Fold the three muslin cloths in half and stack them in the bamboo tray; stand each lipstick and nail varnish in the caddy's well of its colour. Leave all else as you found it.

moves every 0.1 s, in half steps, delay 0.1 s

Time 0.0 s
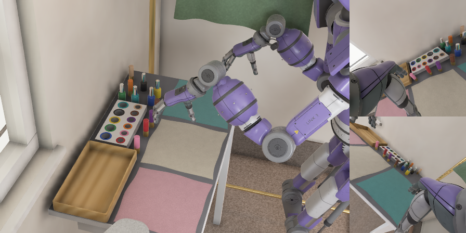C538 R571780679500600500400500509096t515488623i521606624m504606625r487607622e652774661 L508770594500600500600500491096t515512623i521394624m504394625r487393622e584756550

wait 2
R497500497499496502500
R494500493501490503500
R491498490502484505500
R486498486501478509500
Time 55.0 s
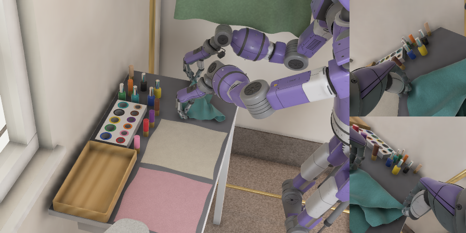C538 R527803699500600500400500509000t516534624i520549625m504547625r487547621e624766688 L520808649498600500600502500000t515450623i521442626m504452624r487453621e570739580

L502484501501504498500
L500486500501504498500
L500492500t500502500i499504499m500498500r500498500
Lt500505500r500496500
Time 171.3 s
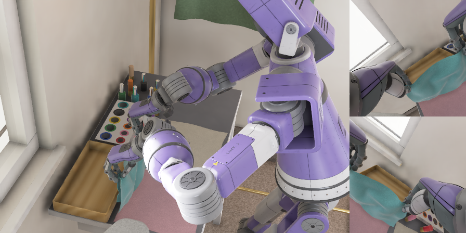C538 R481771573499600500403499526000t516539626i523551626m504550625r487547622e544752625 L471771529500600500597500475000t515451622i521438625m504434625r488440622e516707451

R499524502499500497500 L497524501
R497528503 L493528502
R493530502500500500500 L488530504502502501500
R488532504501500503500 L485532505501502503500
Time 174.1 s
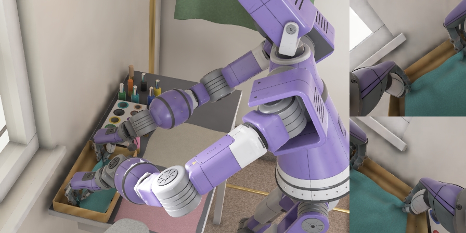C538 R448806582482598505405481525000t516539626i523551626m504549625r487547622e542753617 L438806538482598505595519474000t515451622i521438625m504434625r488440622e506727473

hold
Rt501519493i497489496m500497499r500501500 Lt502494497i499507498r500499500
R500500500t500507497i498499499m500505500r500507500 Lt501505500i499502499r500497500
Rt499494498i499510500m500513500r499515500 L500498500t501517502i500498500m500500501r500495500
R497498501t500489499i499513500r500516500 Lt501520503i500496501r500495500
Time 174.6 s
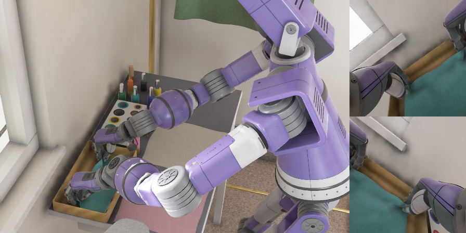C538 R448806582482598505405482525000t515538625i521552626m504552625r487551622e542753617 L438806538482598505595519474002t514453622i521439624m504435624r488438622e506728473

Rt500487499i500515499m500513500 L497496501t500517502i500495501
R496496500499500497500t500492500i500509499m500506500r501506500 L495496502499500497500t500508501
R496494500500500496500t500498500i500503499 L497492503498500495500i500499500
R496488500500500496500i500499500 L497486501498500493500
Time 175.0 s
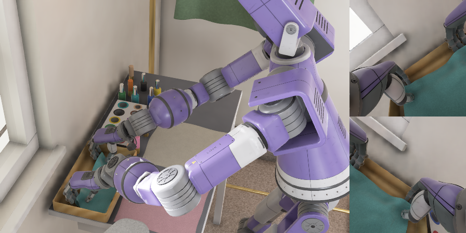C538 R448805583483599504405483525024t515527624i521567625m504566625r487565622e542753617 L437805538483598505595518474023t515472624i521434625m504434626r488434622e506727474

R498482499498500493500 L498482499498500493500
R500480500497500492500 L500480500498500493500
R500480500497500492500 L499482502497500492500e488474504
R500484500499500491500 L499484502497500490500
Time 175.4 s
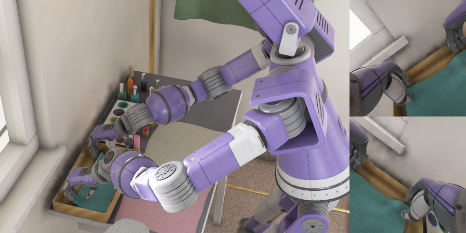C538 R447802582487599503404487525023t515528624i521566625m504566625r488566622e540751617 L437802538487599504596514474023t515473624i521434625m504434626r488434622e505724474

R500488500499500491500 L500488500499500491500
R503492499497500490500 L503494497499500491500
R510494497497500492500e493492506 L510496495497500492500
R515494495498500493500 L514494497497500492500
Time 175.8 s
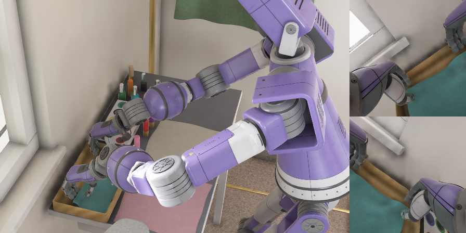C538 R448800582494600502404494526023t515528624i521566625m504566625r488566622e538749617 L438800538494600502596506474023t515473624i521434625m504434626r488434622e503720474

R519498496498500493500 L517496496498500493500
R517500496498500493500 L517498496498500493500
R511500498 L514500497
R507498498499500497500 L508500497499500497500
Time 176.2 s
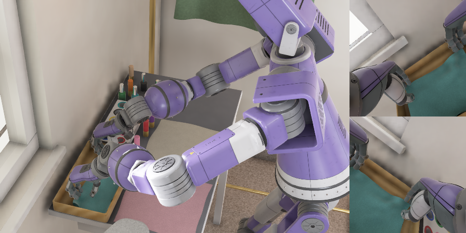C538 R452799581499600501403499526023t515528624i521566625m504566625r488566622e539749618 L441799537499600500597501474023t515473624i521434625m504434626r488434622e503718473

R504500500
hold
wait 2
R502504501501500498500 L502504501
R503508499 L502508501499500497500
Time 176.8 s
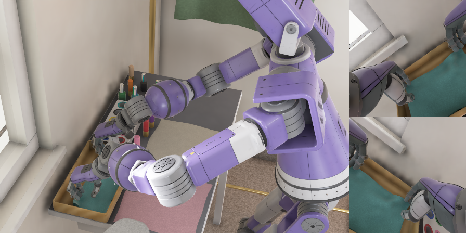C538 R453799581500600500403500526023t515528624i521566625m504566625r488566622e539749619 L442799537499600500597501474023t515473624i521434625m504434626r488434622e503718473

R503514497499500497500 L502514501
R503518497499500497500 L500516500500500496500
R505522498498500495500 L502522501500500496500
R506522496 L502522501500500496500
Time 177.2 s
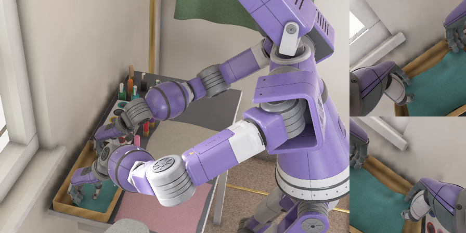C538 R453802581501600500403501526023t515528624i521566625m504566625r488566622e539749618 L442802537501600500597498474023t515473624i521434625m504434626r488434622e503719474

R504520495500500496500 L504522501500500496500
R503518497500502496500 L502518501
R503512499 L502514501499500497500
R502510501 L500508500
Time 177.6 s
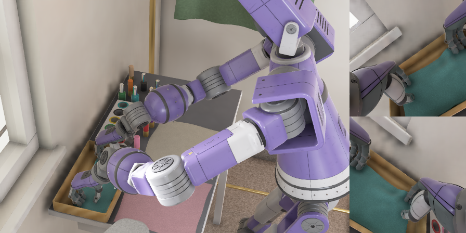C538 R454806580505600499404505526023t515528624i521566625m504566625r488566622e539750616 L443806537505600499596495474023t515473624i521434625m504434626r488434622e502721476

L500504500
R500502500 L500502500
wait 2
Rm500500501
Ri500501500 L500502500
R500502500
hold
